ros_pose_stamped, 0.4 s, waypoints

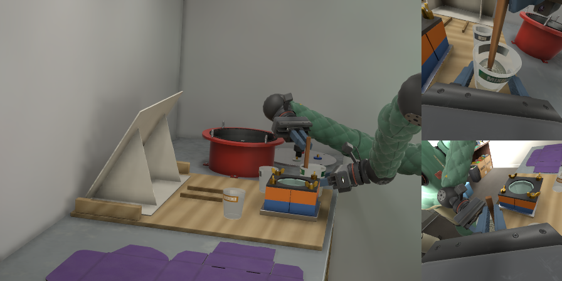R 624 -460 158, -19 91 -37, 98 20 -1, 11. L 602 -449 50, 82 -47 -32, -50 -87 0, 68. Base. Camera 1299 1448 576, -20 -96 -21, -98 19 7
right_pose: {position: {x: 0.6241, y: -0.4602, z: 0.1585}, orientation: {x: -0.525, y: -0.638, z: -0.355, w: 0.437}}
right_gripper: {position: 0.0110}
left_pose: {position: {x: 0.6023, y: -0.4488, z: 0.0503}, orientation: {x: 0.786, y: -0.211, z: 0.562, w: 0.150}}
left_gripper: {position: 0.0675}
base: {forward: 0.0000, left: 0.0000, turn_left: 0.000}

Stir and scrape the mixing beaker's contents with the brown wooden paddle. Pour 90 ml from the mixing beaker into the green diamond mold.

right_pose: {position: {x: 0.5776, y: -0.4884, z: 0.1582}, orientation: {x: -0.524, y: -0.642, z: -0.356, w: 0.433}}
right_gripper: {position: 0.0002}
left_pose: {position: {x: 0.5992, y: -0.4494, z: 0.0516}, orientation: {x: 0.787, y: -0.212, z: 0.559, w: 0.150}}
left_gripper: {position: 0.0640}
base: {forward: 0.0001, left: 0.0000, turn_left: 0.000}
